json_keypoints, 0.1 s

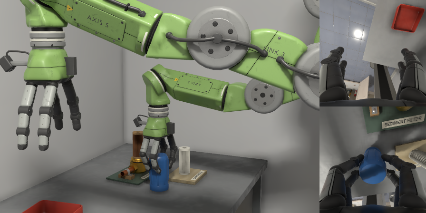R 513 -314 934, -1 0 -100, -44 -90 1, 37, tips 19 -26 146, 18 27 146, -18 27 146, -18 -26 146. L 618 180 1144, 0 0 -100, 0 -100 0, 126, tips 18 74 147, 18 -74 147, -18 -74 147, -18 74 147. Base. Camera 297 887 1318, 17 -97 -17, -98 -17 0
{"right": {"points": [513.4, -313.8, 1053.7, 525.2, -288.6, 933.5, 500.0, -340.1, 933.9], "thumb": [18.9, -26.1, 145.8], "index": [18.4, 27.2, 145.9], "middle": [-18.4, 26.7, 146.0], "ring": [-18.4, -26.1, 145.8]}, "left": {"points": [618.6, 179.9, 1264.2, 618.4, 106.9, 1144.2, 618.4, 253.0, 1144.2], "thumb": [18.4, 74.0, 146.6], "index": [18.4, -74.1, 146.5], "middle": [-18.4, -74.1, 146.5], "ring": [-18.4, 74.1, 146.5]}, "base": [0.0, 0.0, 0.000]}

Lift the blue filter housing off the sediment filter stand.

{"right": {"points": [513.3, -314.4, 1050.1, 522.5, -296.0, 930.0, 503.9, -334.3, 930.2], "thumb": [18.2, -4.6, 137.7], "index": [20.4, -4.8, 132.9], "middle": [-16.9, -5.3, 133.0], "ring": [-16.4, 5.9, 131.8]}, "left": {"points": [618.7, 180.0, 1264.1, 618.6, 106.9, 1144.1, 618.5, 253.0, 1144.1]}, "base": [0.1, 0.0, 0.000]}
